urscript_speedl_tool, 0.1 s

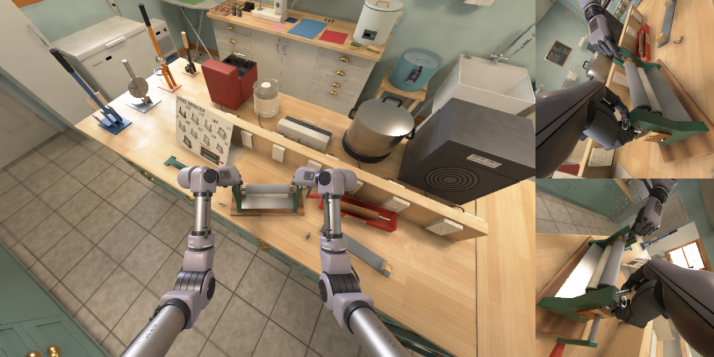R 139 685 373, 0 92 40, -98 -8 19, 6, tips 15 32 124, 22 61 125, 5 45 63, -12 43 56, -28 40 51. L -143 687 372, 0 94 35, -97 8 -21, 6, tips 14 -31 124, 22 -60 125, 5 -45 62, -12 -43 56, -28 -40 51. Base. Head 0 60. Camera 902, 0 87 50, 100 0 0

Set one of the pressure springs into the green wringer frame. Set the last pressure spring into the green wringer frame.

speedl(in_tool([0.000, 0.000, 0.000, 0.00, 0.00, 0.00]), a=5) # right
rq_move(255) # right
set_thumb([-0.010, -0.040, 0.010]) # right
set_index([0.005, 0.040, 0.010]) # right
set_middle([0.000, 0.000, 0.000]) # right
set_ring([0.000, 0.000, 0.000]) # right
set_little([0.000, 0.000, 0.000]) # right
speedl(in_tool([0.000, 0.000, 0.000, 0.00, 0.00, 0.00]), a=5) # left
rq_move(255) # left
set_thumb([-0.010, 0.045, 0.010]) # left
set_index([0.005, -0.045, 0.015]) # left
set_middle([0.000, 0.000, 0.000]) # left
set_ring([0.000, 0.000, 0.000]) # left
set_little([0.000, 0.000, 0.000]) # left
set_base([0.000, 0.000, 0.00])
set_head([0.00, 0.00])
